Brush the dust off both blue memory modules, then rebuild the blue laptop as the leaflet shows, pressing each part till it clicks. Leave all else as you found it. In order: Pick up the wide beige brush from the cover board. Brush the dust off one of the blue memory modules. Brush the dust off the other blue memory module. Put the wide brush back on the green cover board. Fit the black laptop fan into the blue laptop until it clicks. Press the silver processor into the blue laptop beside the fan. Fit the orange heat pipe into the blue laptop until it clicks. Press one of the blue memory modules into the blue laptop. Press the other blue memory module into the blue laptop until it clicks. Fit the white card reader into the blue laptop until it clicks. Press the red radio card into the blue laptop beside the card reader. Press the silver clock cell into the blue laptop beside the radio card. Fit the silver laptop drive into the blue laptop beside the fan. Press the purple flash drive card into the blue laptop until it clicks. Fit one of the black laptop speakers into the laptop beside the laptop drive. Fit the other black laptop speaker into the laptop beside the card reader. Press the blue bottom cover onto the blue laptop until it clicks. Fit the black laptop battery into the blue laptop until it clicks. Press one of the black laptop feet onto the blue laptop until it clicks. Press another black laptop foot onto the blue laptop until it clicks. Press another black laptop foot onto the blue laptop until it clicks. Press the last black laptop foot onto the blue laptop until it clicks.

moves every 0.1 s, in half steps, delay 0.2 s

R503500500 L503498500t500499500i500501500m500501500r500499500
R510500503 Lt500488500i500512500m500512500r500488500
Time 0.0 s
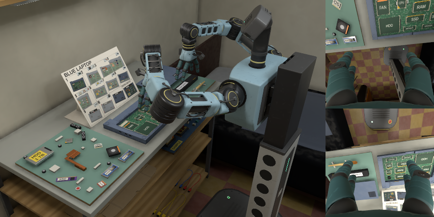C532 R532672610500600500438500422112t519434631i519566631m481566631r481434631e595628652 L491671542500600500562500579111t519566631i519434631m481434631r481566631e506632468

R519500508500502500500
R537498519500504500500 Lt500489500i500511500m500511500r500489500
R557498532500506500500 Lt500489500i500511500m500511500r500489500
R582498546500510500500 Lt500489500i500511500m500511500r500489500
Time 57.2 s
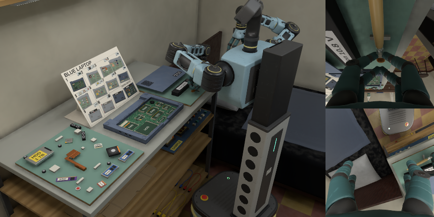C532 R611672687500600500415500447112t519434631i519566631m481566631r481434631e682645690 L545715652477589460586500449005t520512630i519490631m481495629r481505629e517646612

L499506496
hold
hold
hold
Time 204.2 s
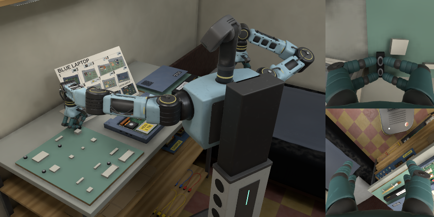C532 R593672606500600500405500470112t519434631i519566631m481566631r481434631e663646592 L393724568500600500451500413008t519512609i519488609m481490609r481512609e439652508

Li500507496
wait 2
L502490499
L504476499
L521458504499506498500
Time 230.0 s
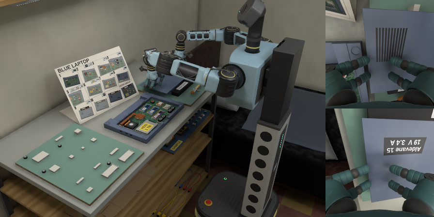C532 R527714708491599488449485415035t519475610i519525609m481525609r481475610e607655700 L492715650508599514551484585034t519525610i519474610m481474610r481525610e509643571

B496517500
B492529500
B488539500
B484548501
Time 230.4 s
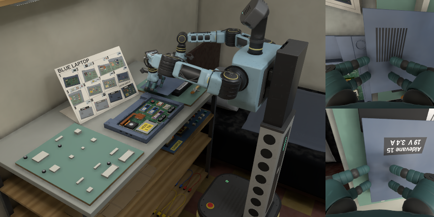C532 R525717704492599486449484416034t519475610i519525609m481525609r481475610e605655694 L489717646508599513551485585034t519525610i519474610m481474610r481525610e507643565

B482555501
B481561501
B480565501
B478567501
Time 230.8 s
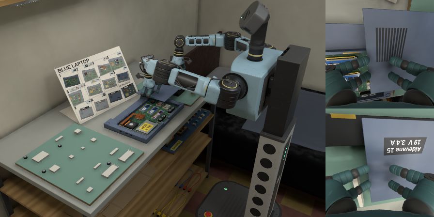C532 R519715681492599487449485415034t519475610i519525609m481525609r481475610e598655672 L483716622508599513551484585034t519525610i519474610m481474610r481525610e501643543

B478568501
B478568501
Li500505495 B479566501
B480562501
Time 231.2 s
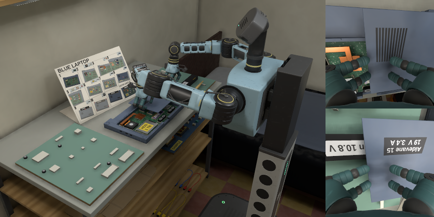C532 R511715656492599487449485415034t519475610i519525609m481525609r481475610e590655644 L476716597508599514550484585034t519525610i519474610m481474610r481525610e493643514

B482556501
Lm500504497 B485549500
Li500505496 B487540500
Rt500504498 B490531500
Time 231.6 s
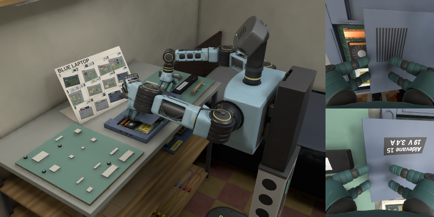C532 R504715630492599487449485415034t519475610i519525609m481525609r481475610e583655620 L468716571508599514550484585034t519525610i519475610m481475610r481525610e486643490

B493521501
B497511500
Rr500504497
hold
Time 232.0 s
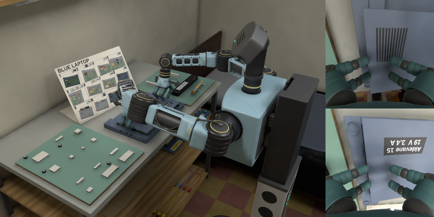C532 R500715618492599487449485415035t519474610i519525609m481525609r481474610e580655610 L465716559508599514550484585034t519525610i519475610m481475610r481525610e484643481

hold
hold
hold
hold
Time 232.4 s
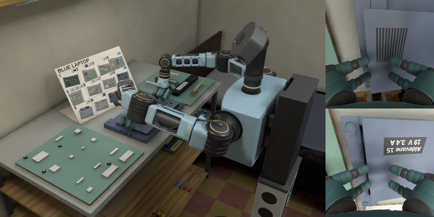C532 R501716619492599487449485415035t519474610i519525609m481525609r481474610e580655610 L465716560508599513550484585034t519525610i519475610m481475610r481525610e484643481

hold
hold
hold
hold
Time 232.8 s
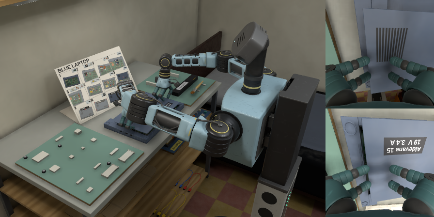C532 R500716619492599487449485415035t519474610i519525609m481525609r481474610e580655610 L465716560508599514550484585034t519525610i519475610m481475610r481525610e484643481

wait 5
Rt500504497
hold
R497498490
R498500491 L506500505
R500502493 L508502507
R498502494 L508504507i500505497m500504498
R498504494t500504498 L509504508
R499504496 L509506508
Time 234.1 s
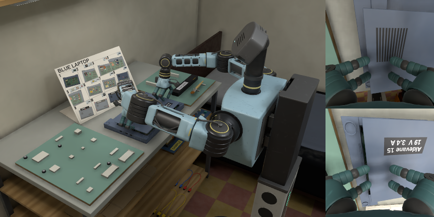C532 R501716619492599487449485415034t519475609i519525609m481525609r481475609e580655610 L465716560508599514550484585034t519525610i519475609m481475610r481525610e484643481

R499506496 L509506508
R499506496 L507506510500502500500
R499506496r500503498 L507506510
R499506496 L507506510
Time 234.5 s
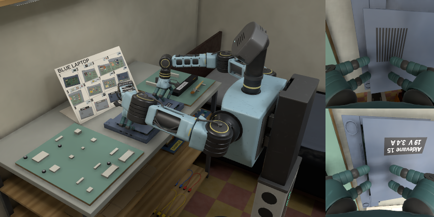C532 R501717620492599487449485415034t519475609i519525609m481525609r481475609e580656610 L465717561508599514550484585034t519525610i519475610m481475610r481525610e484644482

R499504496500500500500 L509506508
R499504496 L509504508
R499504496t500503499 L509504508503502500500
L509504508
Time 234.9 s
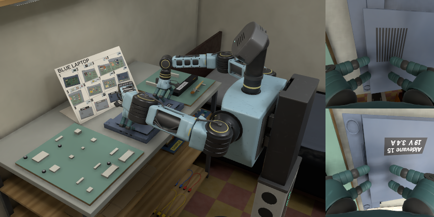C532 R501718620492599487449485415034t519475609i519525609m481525609r481475609e580656610 L466718562508599513551484585034t519525610i519475610m481475610r481525610e485645483

R500502493
hold
Rr500503498
hold
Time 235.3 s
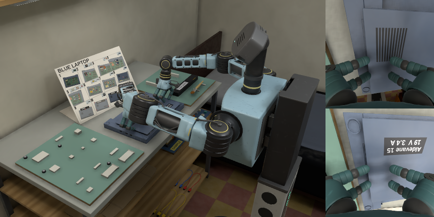C532 R502719621492599487449485415034t519475610i519525609m481525609r481475610e581657610 L466719562508599514551484585034t519525610i519474610m481475610r481525610e485646484

hold
hold
hold
hold
Rr500504498
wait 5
R496500491500500500500 L504502505500502500500
R496504491 L504504505
R496508491 L504508505
R497510490501500502500 L504508505
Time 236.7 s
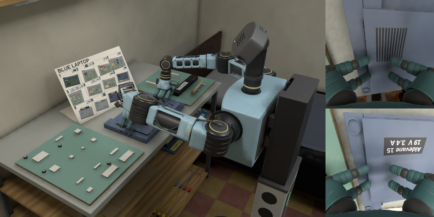C532 R502719621492599487449485416035t519474610i519525609m481525609r481474610e580657610 L466720562508599514551484584034t519525610i519474610m481475610r481525610e485646484

L506508505
R496504491500500500500 L506506505
Li500505497
hold
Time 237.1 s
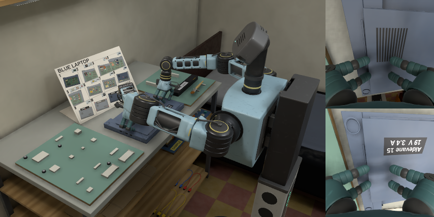C532 R502720621492599488448485416035t519475610i519525609m481525609r481474610e580657610 L465720562508599514551484584034t519525610i519475609m481475609r481525610e485647485

hold
R499500496 L502502499
R503500500500500500500 L500500493500502500500
R505496506 L496498488
R508492511r500504498 L495494484i500504499
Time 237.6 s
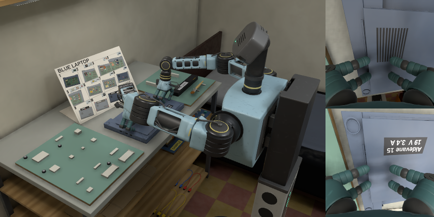C532 R502720621492599487448485416034t519475610i519525609m481525609r481475610e580657610 L465720562508599514551484584033t519525610i519475609m481475609r481525610e485647484

R508486507 L495486486500500500500m500501500
R506482501t500499501r500498501 L500480493i500499501m500498501
R498482487t500497501 L508480507i500496502m500497502
R489484476r500497502 L516486521
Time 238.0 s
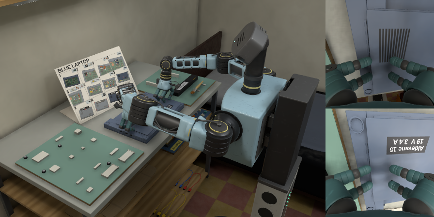C532 R502720623492599487448485416031t519478608i519525609m481525609r481478608e581657611 L464720561508599513552484584030t519525610i519479607m481478608r481525610e484646483

R482492466r500498501 L523494530m500498501
R479500463 L525502533i500498501
R484508469 L519508526
R491510482 L512510513
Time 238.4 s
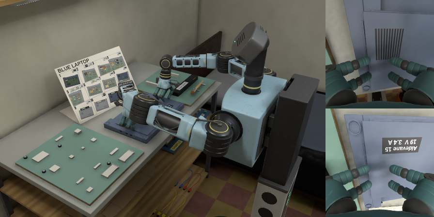C532 R501718620492599488448485416034t519475609i519525609m481525609r481476609e580656610 L467718564508599513552485584033t519525610i519476609m481475610r481525610e486646486

R497512490 L505512504
R499512496 L503512500
R502512496 L502512499
R502510499 L500512497
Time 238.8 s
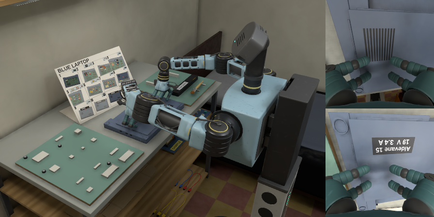C532 R499720617492599487448485416034t519475609i519525609m481525609r481475609e578657609 L468720567508599513552485584034t519525610i519475610m481475610r481525610e487648488

R502510499 L502512496
R502514499 L500516497
Rt500499501r500499501 L502514499
Rr500498502 Li500498502m500498502
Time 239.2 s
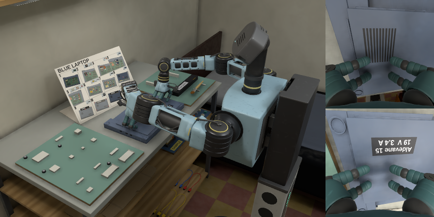C532 R499720617492599488448486416033t519476608i519525609m481525609r481476608e578658609 L468720566508599513552485584033t519525610i519476608m481476608r481525610e488648488

Rt500498502 Li500497503m500497503
hold
Rt500497503r500497503 Li500497504m500496504
Li500496504
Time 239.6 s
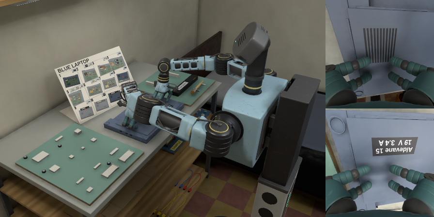C532 R499721617492599488448486416034t519476609i519525609m481525609r481476609e578658609 L468721566507599513552485584033t519525610i519476608m481476608r481525610e488649489

R500508497 Lm500495504
R500502497500500500500t500497503r500497503 L503506500i500496504m500495504
R500490497t500497503r500496503 L503498500500500500500
R502472496t500497503 L503484500i500495505m500495505
R507450492 L503468500m500495504
R525430483501498502500t500499500r500499500e530466517 L501450494494500505500e506470505
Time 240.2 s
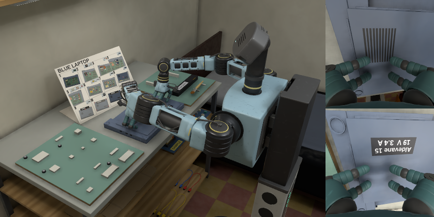C532 R499719617493599488448486415036t519473612i519525609m481525609r481473611e578658609 L468720567507599512552486584035t519525610i519474611m481474611r481525610e488648489

R551418474503496500500t500502498r500501498e551460524 L499436488486500508500i500500499m500500499e517462520
R582414463504492499500r500502498e577462532 L497440482480500510500i500502497m500502498
R607416456505490496500e594462532 L494454479478500511500i500503497m500503497
R627420452505488494500 L494474485483500510500
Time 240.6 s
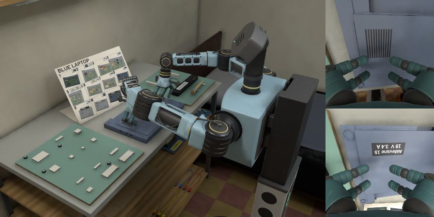C532 R506707613492599490450488414035t519474610i519525609m481525609r481474610e585652613 L468711566504600506552493585036t519525610i519473611m481473611r481525610e489643490

R634424449505488494500
R639426445505486494500
R640424447505486494500 L501498494
R642424445507486492500
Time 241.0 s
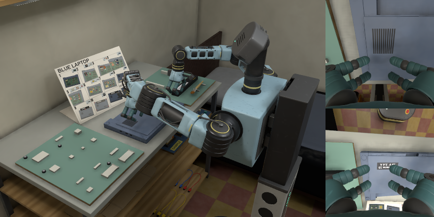C532 R526696606495600493455491411035t519474610i519525609m481525609r481475610e602648617 L467709564500600500552500585035t519525610i519474610m481475610r481525610e491641492

R642424445507486492500
R642426445508486494500
R640426447506486495500
R633430450505488494500
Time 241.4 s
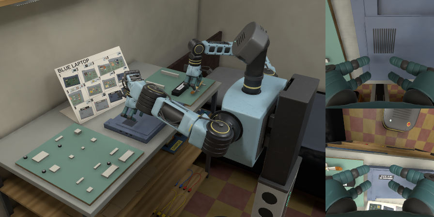C532 R544686599497600496461495408035t519474610i519525609m481525609r481475610e619646616 L467709564500600500552500585034t519525610i519474610m481475610r481525610e491641492

R622436453505490494500
R599450462505492494500
R573462470504494495500
R544478482
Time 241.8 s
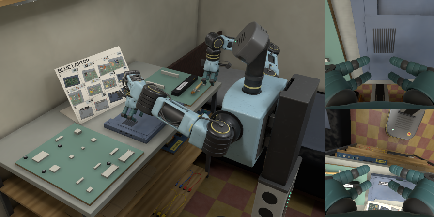C532 R563676592498600500466499406035t519474610i519525609m481525609r481475610e633646613 L467709564500600500552500585034t519525610i519474610m481475610r481525610e491641492

hold
R509494496
hold
hold
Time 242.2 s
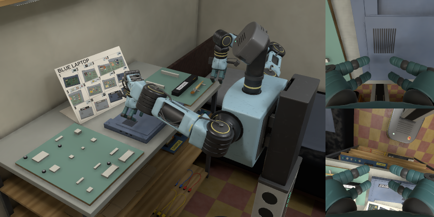C532 R568674590500600501468500405035t519475610i519525609m481525609r481475610e636646611 L467709564500600500552500585034t519525610i519474610m481475610r481525610e491641492

hold
hold
B505495493
B512487482
B521477467
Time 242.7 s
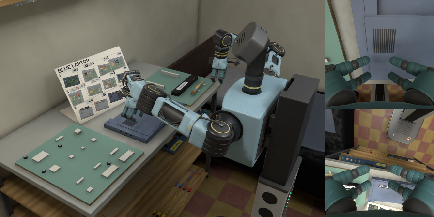C532 R568673591500600501467501406035t519475610i519525609m481525609r481475610e636646612 L467709565500600500553500585034t519525610i519474610m481475610r481525610e491641493

B529468455
B536460445
B540454437
B543450432
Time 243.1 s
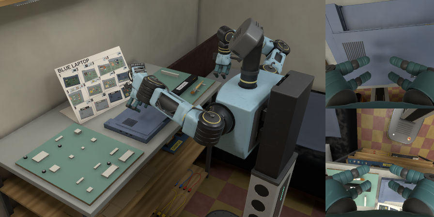C532 R578673609500600501456501410035t519475610i519525609m481525609r481475610e648646622 L474709595500600500562500578034t519525610i519474610m481475610r481525610e490642521

B544448429
B544448430
B541451433
R501498494 B537457440
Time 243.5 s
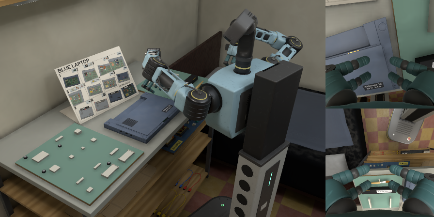C532 R603673640500600500438500422035t519475610i519525609m481525609r481475610e671646635 L499709650500600500578500563034t519525610i519474610m481475610r481525610e496641568

B532464449
B525472461
B517481474
B508491487
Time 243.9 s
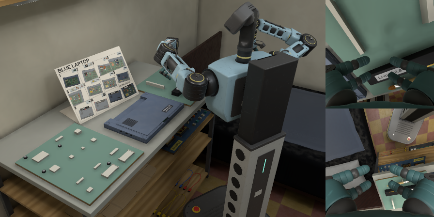C532 R620674655500600500428500430035t519475610i519525609m481525609r481475610e689646642 L518709677500600500585501552034t519525610i519474610m481475610r481525610e506641601

hold
hold
hold
hold
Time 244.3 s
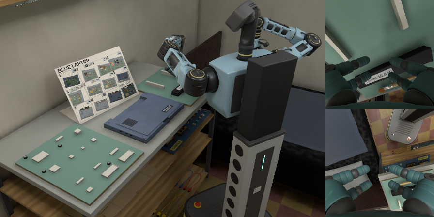C532 R623673656500600501427501432035t519475610i519525609m481525609r481475610e692646643 L521709681500600500586500550034t519525610i519474610m481475610r481525610e508641606

hold
hold
hold
hold
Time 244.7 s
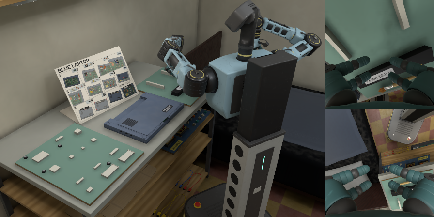C532 R623674657500600500427500432035t519475610i519525609m481525609r481475610e692646643 L521709682500600500587500550034t519525610i519474610m481475610r481525610e509641607

L507500492500524500500t500503502i500498502m500498502r500503502
L516502488500550500500
L531504481500582500500t500502502m500498502
L541506474500606500500
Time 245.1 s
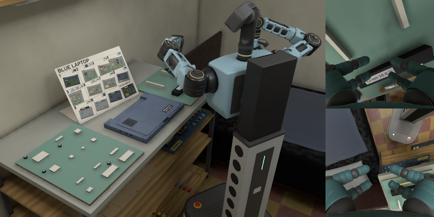C532 R623673656500600500427500432035t519475610i519525609m481525609r481475610e692646643 L522709681500600500590500543037t519527611i519473611m481474611r481527611e508641606

L551508469502620499500e489492496
L555512466502626499500
L551514469500612500500
L544516472499590498500
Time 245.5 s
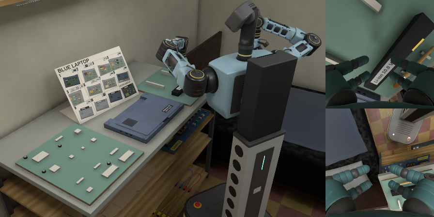C532 R623673656500600500427500432035t519475610i519525609m481525609r481475610e692646643 L530711677499600501598501479039t519528612i519472612m481473612r481528612e506640605

L530516480499558498500
L518516487
hold
hold
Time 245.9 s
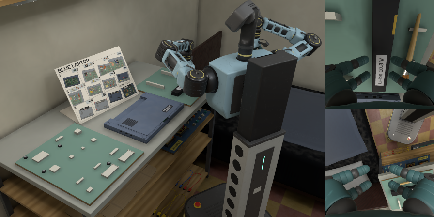C532 R623673657500600500427500432035t519475610i519525609m481525609r481475610e692646643 L535714674500600500586500449039t519528612i519472612m481473612r481528612e505641605

L500502497500502500500
hold
hold
hold
L498506497
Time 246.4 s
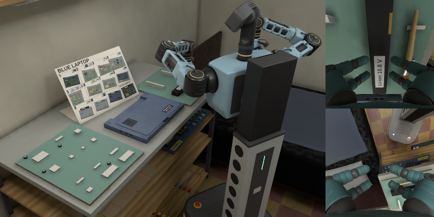C532 R623673656500600500427500432035t519475610i519525609m481525609r481475610e692646643 L535714674500600500585500448039t519528612i519472612m481473612r481528612e506642605

L498514494500498500500
L498524494
L498530494
L498528497
L498524497
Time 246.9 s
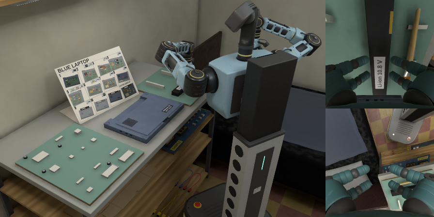C532 R623673656500600500427500432035t519475610i519525609m481525609r481475610e692646643 L535717674500600500586500448039t519528612i519472612m481473612r481528612e505643605

hold
hold
hold
hold
